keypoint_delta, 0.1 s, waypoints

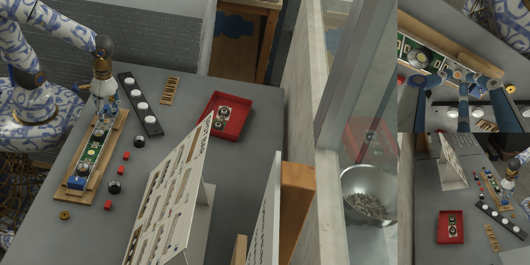R -217 1050 1286, 1 100 0, 15 0 99, 22, tips 0 -32 146, 11 6 147, -11 6 146. Base. Camera 1110, 6 65 76, 100 -10 0

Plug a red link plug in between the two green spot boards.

R501494498497501493499500510t500506500i511506500m489507500 B500500500
